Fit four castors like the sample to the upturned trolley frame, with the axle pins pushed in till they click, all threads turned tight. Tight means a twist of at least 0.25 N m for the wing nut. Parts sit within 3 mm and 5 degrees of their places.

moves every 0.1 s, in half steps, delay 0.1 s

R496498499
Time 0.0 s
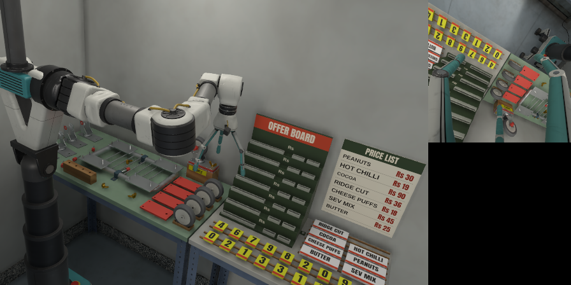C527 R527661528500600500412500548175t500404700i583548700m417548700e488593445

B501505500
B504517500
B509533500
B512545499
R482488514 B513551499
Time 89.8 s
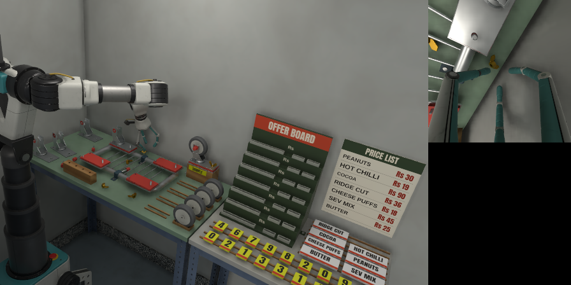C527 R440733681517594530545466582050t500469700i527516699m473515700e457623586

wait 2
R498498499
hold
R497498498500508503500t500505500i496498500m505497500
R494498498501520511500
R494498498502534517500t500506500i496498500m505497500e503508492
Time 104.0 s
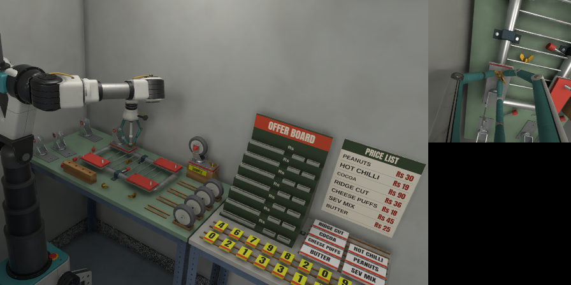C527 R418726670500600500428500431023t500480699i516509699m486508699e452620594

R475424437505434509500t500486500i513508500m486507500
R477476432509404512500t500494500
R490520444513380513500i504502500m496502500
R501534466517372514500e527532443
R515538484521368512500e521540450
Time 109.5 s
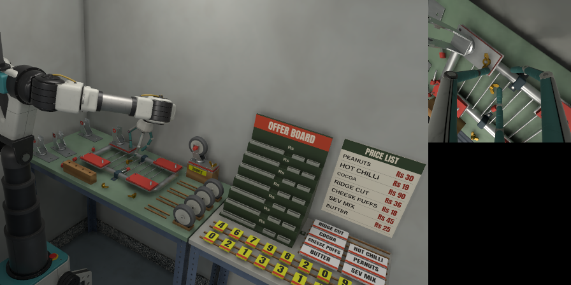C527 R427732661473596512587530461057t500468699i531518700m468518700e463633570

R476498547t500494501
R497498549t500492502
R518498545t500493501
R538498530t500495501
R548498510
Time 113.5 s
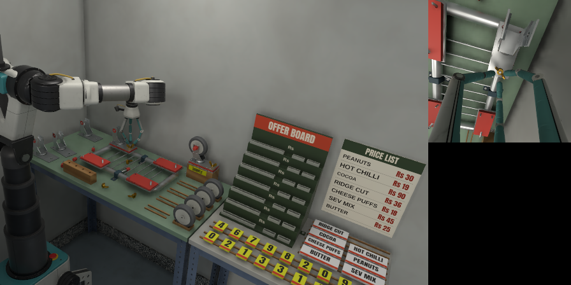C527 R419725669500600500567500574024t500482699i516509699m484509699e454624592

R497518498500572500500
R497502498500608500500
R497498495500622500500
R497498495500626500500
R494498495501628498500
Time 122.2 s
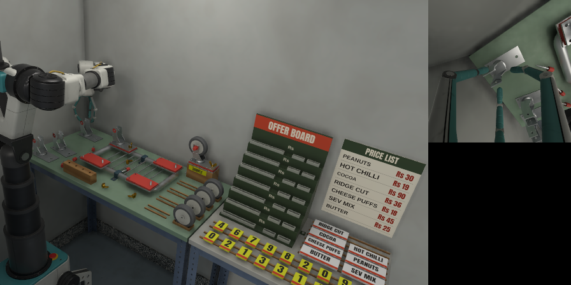C527 R349719710500600500499500400060t500463699i531518699m469518699e392629634

R498572499
R497576498
R498572499
R498566499
R498550499
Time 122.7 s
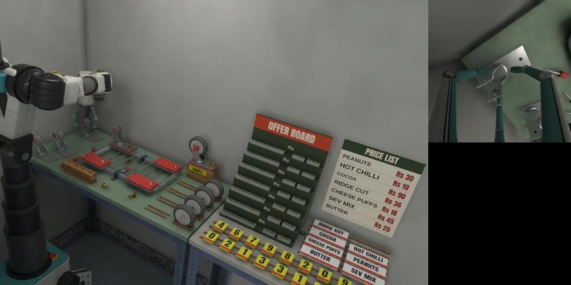C527 R348734710500600500499500400060t500463699i531518699m469518699e388637633

R498532499
R498516499
hold
hold
R497498498t500503500i498499500m502498500
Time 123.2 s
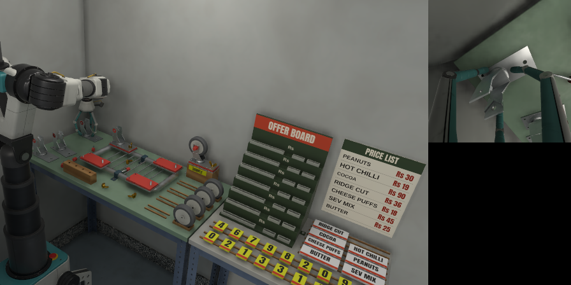C527 R349741710500600500499500400060t500463699i531518699m469518699e384642633

Rt500508500i493496500m507496500
Rt500512500i490494500m510494500
Rt500511500i490494500m510494500
Rt500514496i484491495m517490495
Rt500529489i465480484m536479484
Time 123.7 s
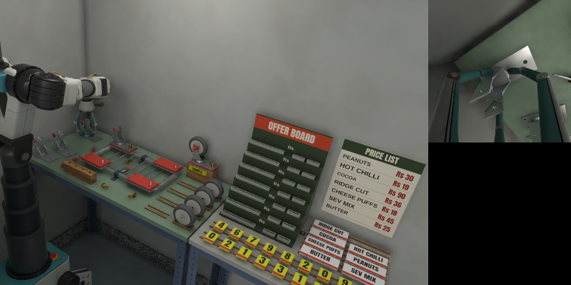C527 R348741710500600500499500400045t500471700i525514700m475515700e385642633

Rt500541482i451471473m550471472
hold
Rt500536486i457474478m546472476
Ri456475477m546471476
hold
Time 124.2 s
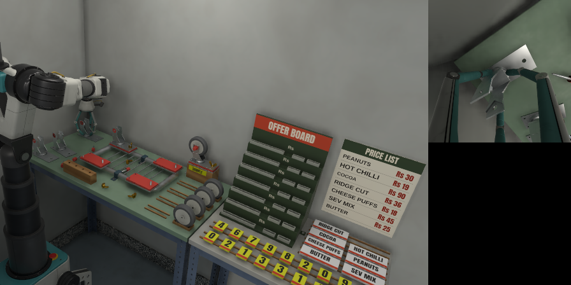C527 R349741710500600499499499400037t500475697i520512697m478515698e384641633

hold
R497466498
R497428498
R498376499
R501340498i454475475m543468475
R505322494
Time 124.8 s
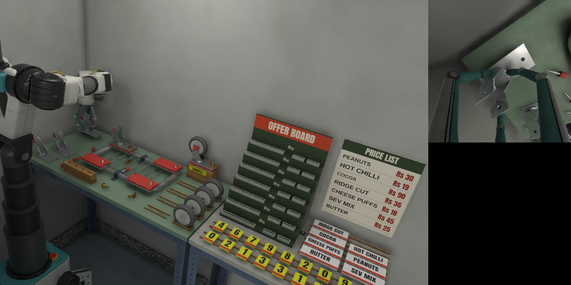C527 R348729710500600500499500400037t500476697i521512698m480516698e389636634

R517326488
R553360465
R593400443
R626446423i454476476m544467475
R643480414
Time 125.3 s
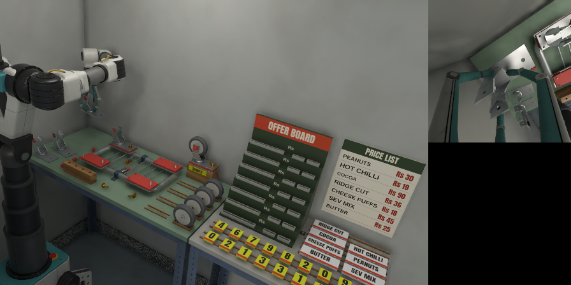C527 R358699705500600501499501400037t500476697i520513698m479516698e405617631

R649500411
R649508411
R649508411497502500500
R646510411e611494397
R646508411
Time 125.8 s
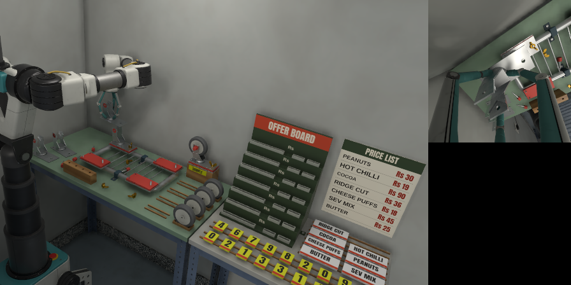C527 R391700686500600500498500400037t500476697i519513698m478515698e436615613

R646508411
R646508411
R647508412
R646508411
R646508411498502499500
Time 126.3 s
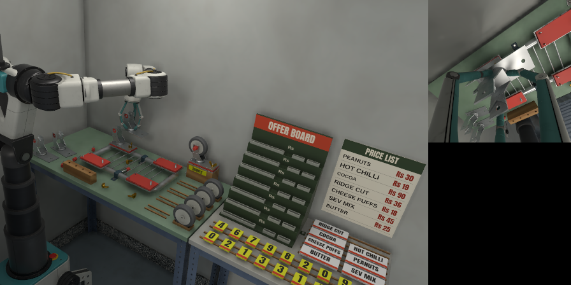C527 R423703667500600500498500400037t500476697i519513698m478515698e456614589

R646508411
R646508414
R642512416e530504397
R634520419
R606538436498502499500
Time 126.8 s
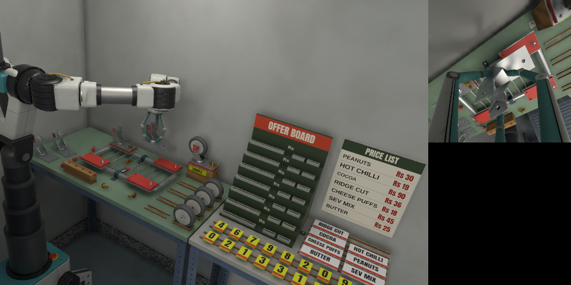C527 R454706649500600500497500400037t500476697i519513698m478515698e466616564

R575556452
R538570474
R514572488
R500550497t500534487i455476475m544467474
R496524499
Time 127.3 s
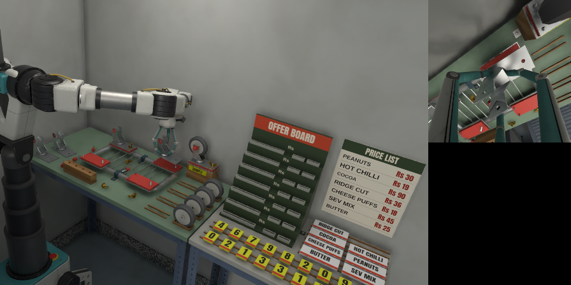C527 R467720641500600499497499400037t500476697i519513698m478515698e467621556

hold
hold
hold
R497498508497496495500
R495502516492492491500
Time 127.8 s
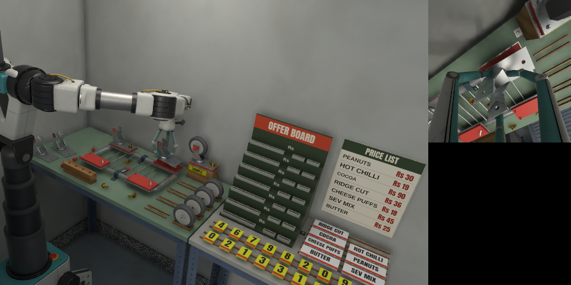C527 R467722641500600499497499400037t500476697i518514698m477514698e467622556

R495504516492492491500
R494504511495494493500i457474475m546469474
R496502502
R497502498
R498510499
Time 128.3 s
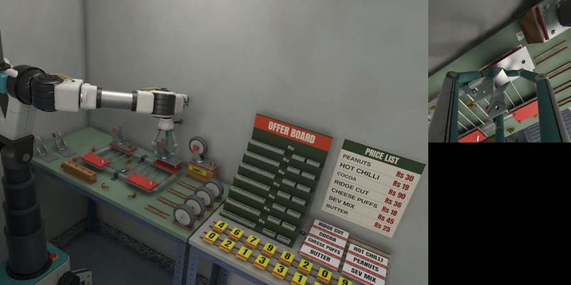C527 R467724643505600495501495400037t500476697i518513698m477514698e466622562

R497520500
R497526500
R496524499
R496514499
R496506499
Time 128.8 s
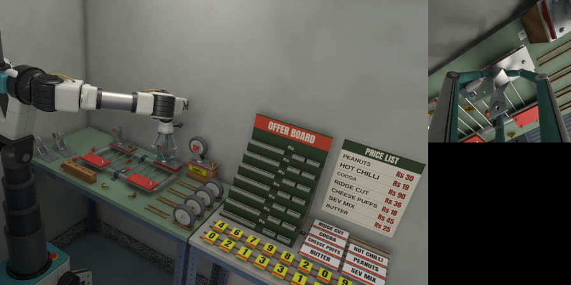C527 R468729643505600495501495400037t500476697i518514698m477514698e466625563

hold
hold
Rt499533488i457473475m546469474
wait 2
R497496500t500526492i466479483m536476483
Rt500509498i488493496m513491496
Rt500499500i501500500m499500500
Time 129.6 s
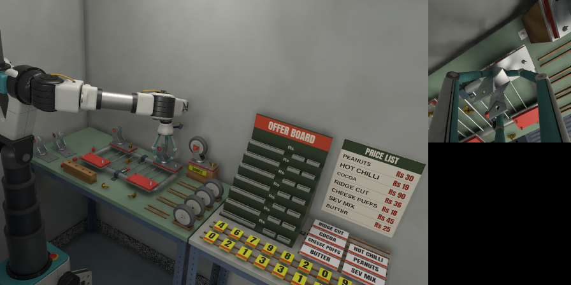C527 R468730643505600495501495400037t500475697i518514698m477515698e466625563

Rt500499500i501501500m499500500
Rt500499500i502501500m499500500
Rt500499500i502501500m499500500
Rt500494500i507503500m496502500
Rt500490501i510504501m493502500
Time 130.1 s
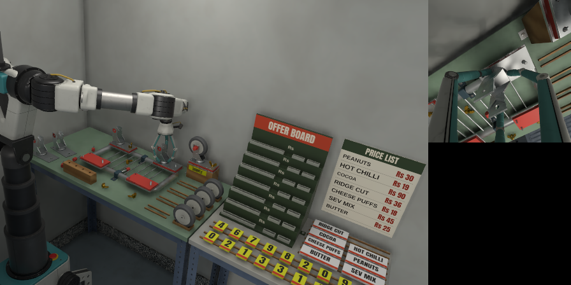C527 R468730643505600495501495400044t500472698i521515698m474517699e466625563

Ri509503501
Rt500497501
Rt500500501
hold
Ri501500500
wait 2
R497466498
R496430499e505468491
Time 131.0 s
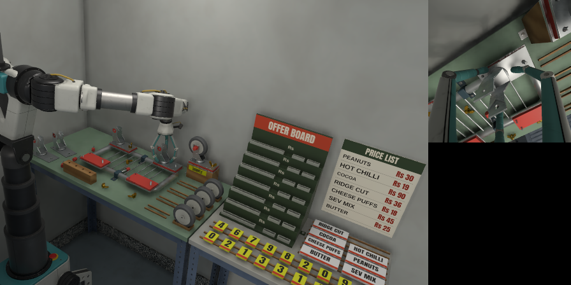C527 R468730643505600495501495400061t500463699i532519699m468519699e466625563

R497386500
R490362500t500501500i499500500m501499500
R470356502500502500500t500504500i495497500m505497500
R439368506t500501500i500500501m501500500
R399412512500502500500t500499500
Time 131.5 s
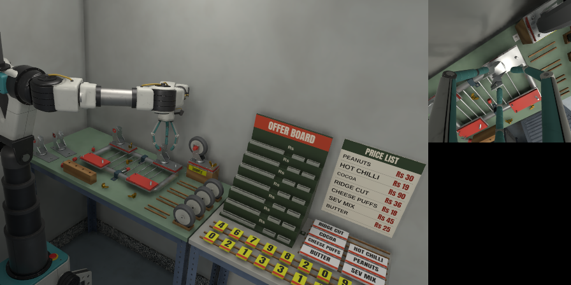C527 R466708643505600496501496400058t500465699i530518699m469518699e467616559

R367458518499502502500i502501500e491484534
R346496522500504503500e489494547
R339514521e484500559
R337520520502504501500e480506568
R337522520502504501500e475508574
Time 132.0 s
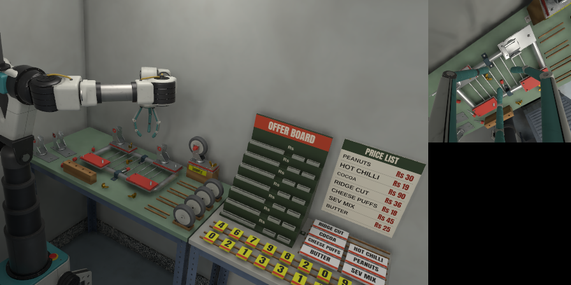C527 R440699647504600496498496400059t500464699i531518699m469518699e465612567

R339522521
R339522521502504504500
R339524521
R339524521503504502500
R339522521e438514599
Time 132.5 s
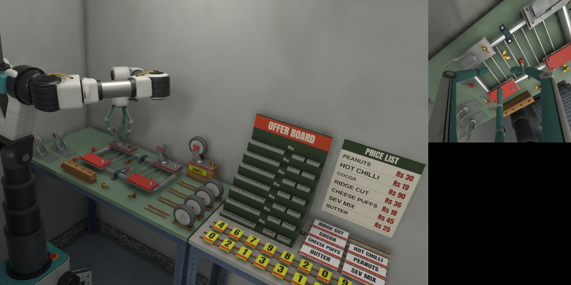C527 R406704652503600497496497400060t500464699i531518699m469518699e457614586

R340522520502504501500e432516597
R338522518500504503500e421520598
R340524520502504504500e413520595
R339524521503504502500e406522591
R340524520
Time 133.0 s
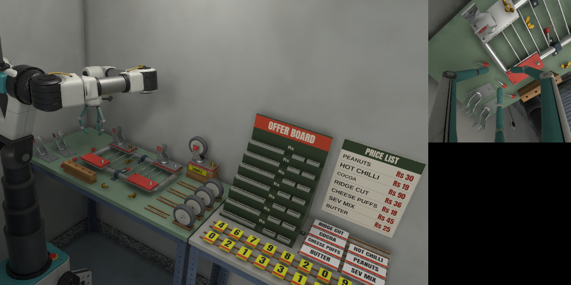C527 R372709657502600498493498400060t500464699i531518699m469518699e441617608

R338522518503504502500
R342522521
R354520518503504502500
R376516515
R419510510
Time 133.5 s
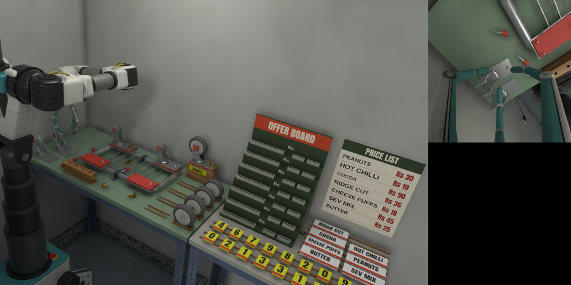C527 R339715661501600499491499400060t500464699i531518699m469518699e417623626

R459504504
hold
hold
hold
R498508499
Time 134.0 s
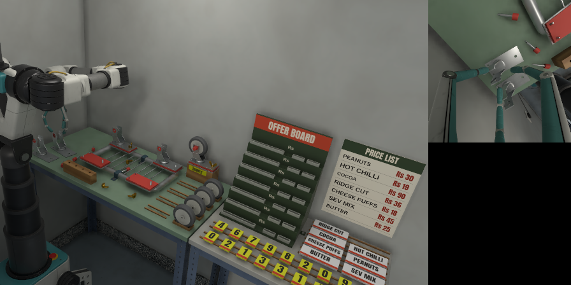C527 R329716663500600500490500401060t500464699i531518699m469518699e409624629

R498520499
R500538500
R498552499
R498568499
R498580499
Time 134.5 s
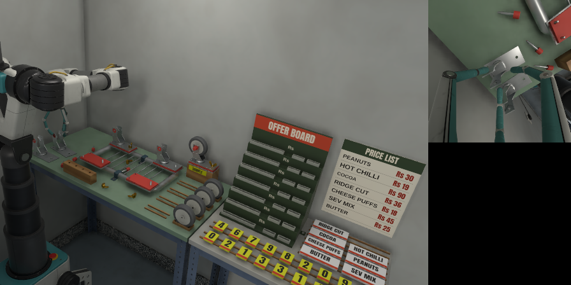C527 R329720663500600500490500401060t500464699i531518699m469518699e408627629

R497584500
R498582499
R498564499
R498544499
R497522500
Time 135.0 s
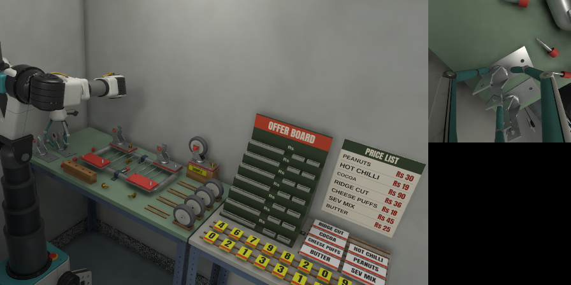C527 R329738663500600500490500401060t500464699i531518699m469518699e406637629

hold
hold
Rt500503500i498499500m502499500
Rt500508500i493496500m506496500
Rt500512500i490494500m509494500
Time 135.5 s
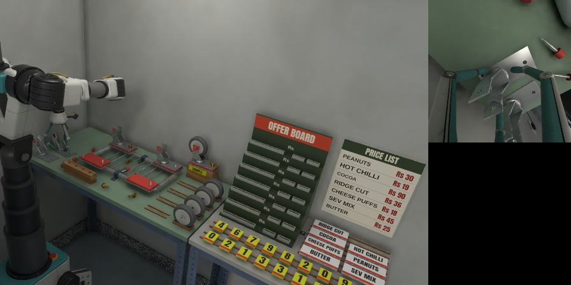C527 R329741663500600500490500401059t500465699i531518699m469518699e405639628

Rt500511500i490494500m509494500
Rt500507498i492495498m508495498
Rt500522492i473484489m528482489
Rt500537485i455474477m546472477
Rt500541483i452472473m550470473
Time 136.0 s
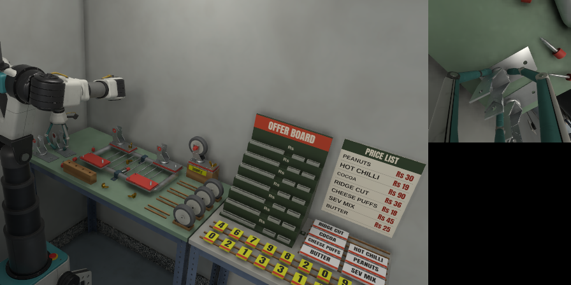C527 R329741663500600500490500401042t500473698i523513699m475515699e405639628

Rt500536485i458476477m547472476
R497502498t500537485i457476477
Ri456476477
hold
hold
R497470498
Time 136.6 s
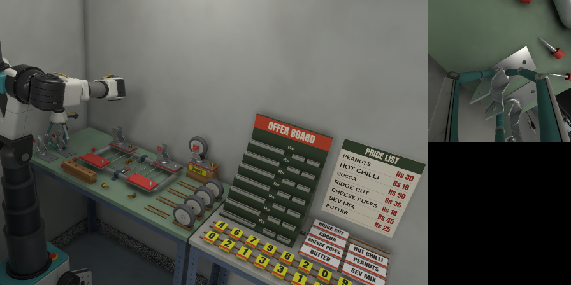C527 R329741663500600499490499401037t500476697i520510697m476515698e406639628

R504436495
R534408479502498501500m547470475
R574404454500496500500t500534487i455475475m546468475
R613422431500494500500e620436447
R632444418500492500500e633444427
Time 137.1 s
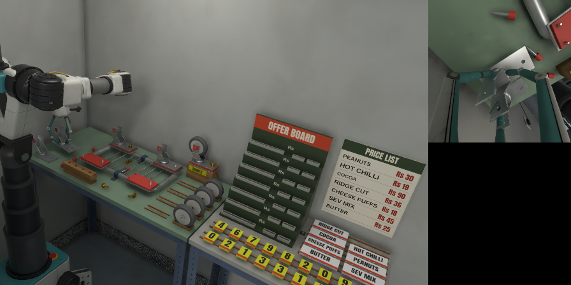C527 R337728658500600500491500400036t500477696i520511698m477516698e413631627

R643462411498492499500
R646472411497490500500
R641476414497490500500
R628480420497492500500i454476475
R600492436498494499500
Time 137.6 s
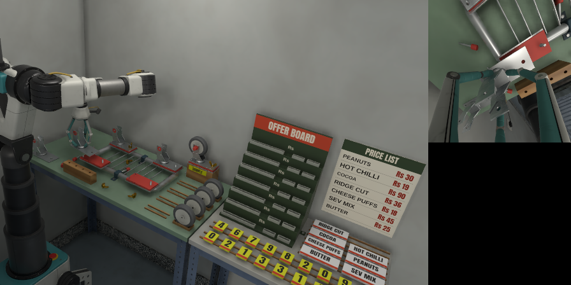C527 R364721642499600500497500400036t500477696i520511698m477516698e442622607

R569504455e551488431
R534508476e521496466
hold
R500498497498498499500
Rt500533488i455476475m547467474
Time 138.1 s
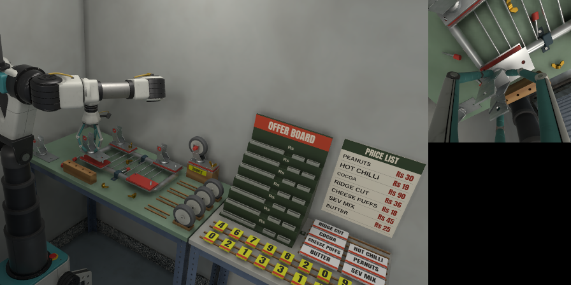C527 R379721633500600500500500400036t500477696i519512698m476516698e453620593

hold
hold
R495502509492500494500
R495508516487500490500
R495512516487498490500
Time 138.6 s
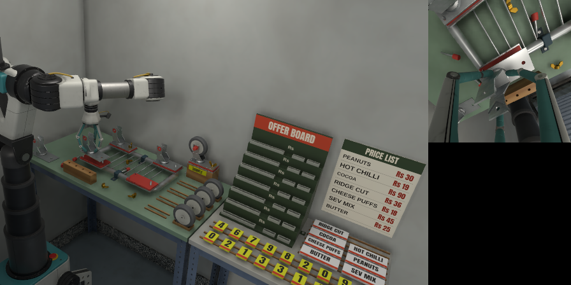C527 R379722633501600497501497400036t500477696i518512698m476515699e452620594

R497508510
R498504503
R498504499
R498512499
R498520499
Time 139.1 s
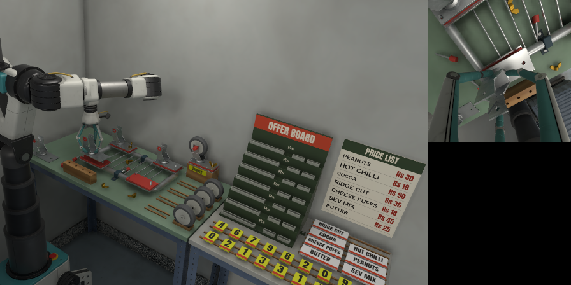C527 R379725635504600493501493400036t500477696i518512698m476515699e449621599

R497526500
R496526499
R496518499
hold
hold
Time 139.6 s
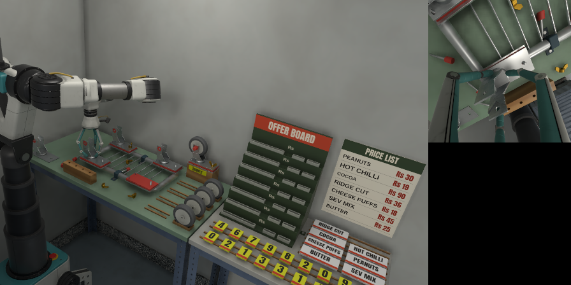C527 R379730635504600493501493400036t500477696i518512698m476515699e448625600

hold
R498498499t500517495i476488490m526483490
Rt500499500i500500501m500500501
Ri501500500m499500500
Rt500499500i502501500m499500500
Rt500499500m499500500
Rt500498500i502501500m499500500
Rt500491501i510505500m494502500
Rt500488502i510505501m492503500
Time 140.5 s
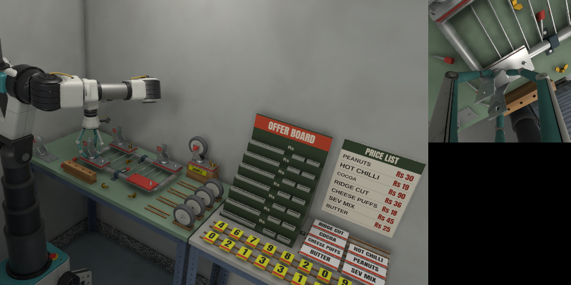C527 R379730635504600493501493400043t500473697i521513698m473517699e448625600

R497500500i508504501m495502500
Rt500498501m499500500
Rt500501501
Ri501500500m501499500
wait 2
R498466499
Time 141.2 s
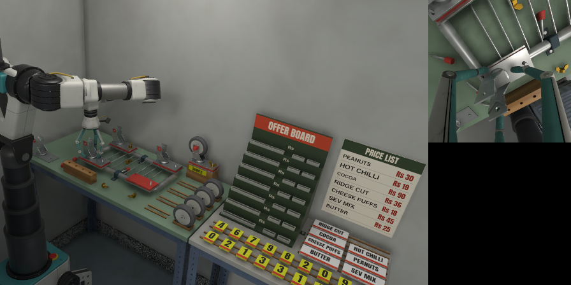C527 R379730635504600493501493400062t500463700i532518699m467519699e448625600

R498432499
R497388500e514436485
R490366500t500501500m501499500
R468360503t500505499i495497499m505497499
R437376506500500500500t500501500i499500500m501500500
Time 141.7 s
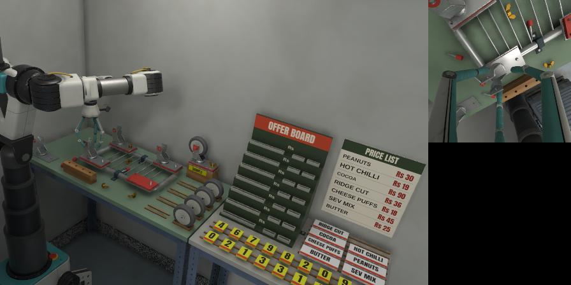C527 R379712635504600493501493400060t500464700i532518699m468518699e449616598

R397426511502500501500t500499500e445460561
R367480518503500502500i502501501
R350522520503500502500
R344538520505500504500
R344546520505500504500
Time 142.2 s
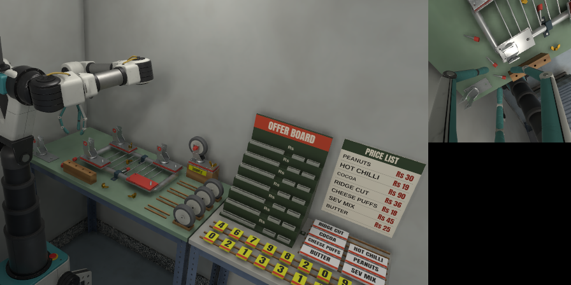C527 R356703638503600495501495400060t500464699i531518700m469518699e437609612

R344546521506500505500
R346546519
R351544518508500503500
R368540516
R392532512505500504500
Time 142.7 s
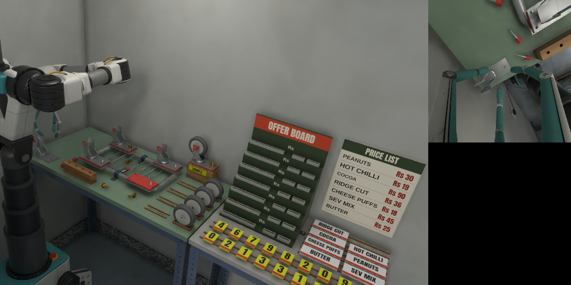C527 R323713643501600498501498400060t500464699i531518700m469518699e410618629

R431520507503500502500
hold
hold
hold
hold
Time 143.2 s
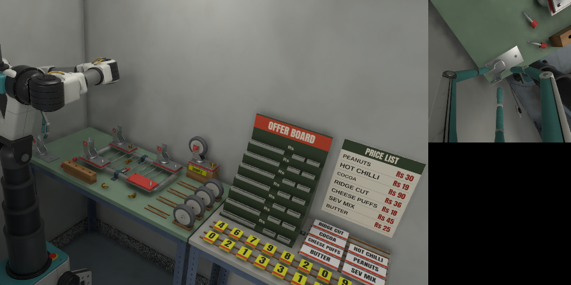C527 R312716644500600500502500400060t500464699i531518700m469518699e397622634

hold
hold
R500500500
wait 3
R498508499
R496518499
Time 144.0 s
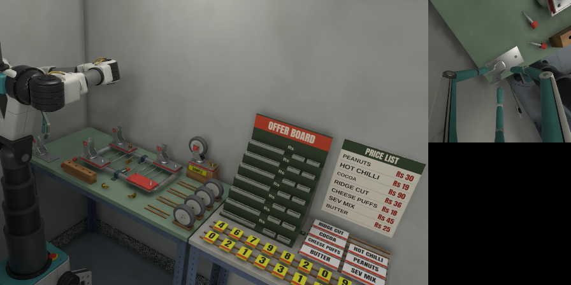C527 R312717645500600500502500400060t500464699i531518700m469518699e397622633

R496538499
R496554499
R498570499
R498580499
R498582499
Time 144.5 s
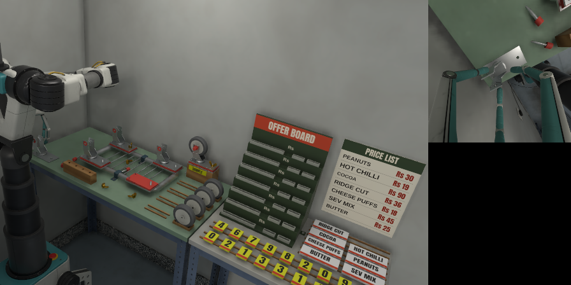C527 R312725645500600500502500400060t500464699i531518700m469518699e396627633

R498578499
R498562499
R498542499
R498522499
hold
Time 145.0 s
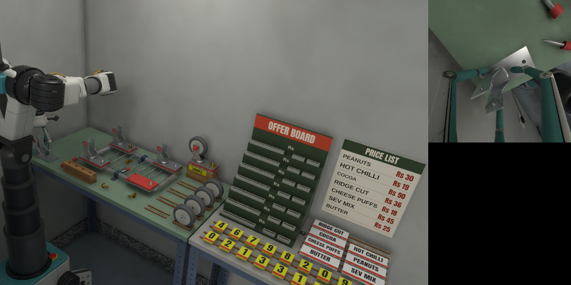C527 R312740645500600500502500400060t500464699i531518700m469518699e394636633

hold
Rt500502500i497498500m502499500
Rt500508500i493496500m507496500
Rt500512500i489494500m510494500
Rt500511500i490495500m510494500
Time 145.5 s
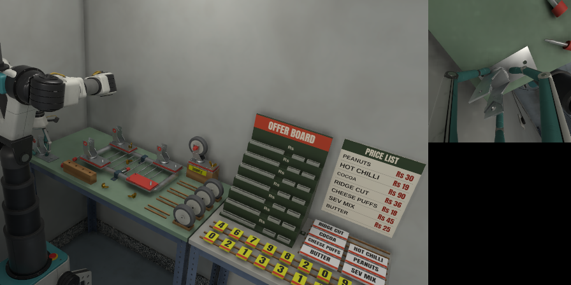C527 R312741645500600500502500400049t500469699i526515700m473516699e394637633

Rt500507498i492495498m509494498
Rt500523492i472484489m529483489
Rt500538484i455474476m546472476
Rt500541483i451472473m550470473
Rt500537485i456475476m546472476
Ri456476476m547472475
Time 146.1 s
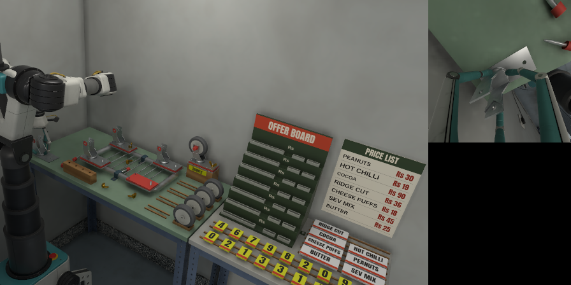C527 R312741645500600500501500400037t500475697i520510697m477514698e394637633

R497502498i455476476
hold
hold
R497470498
R497432498e509454505
R497384500e519428505
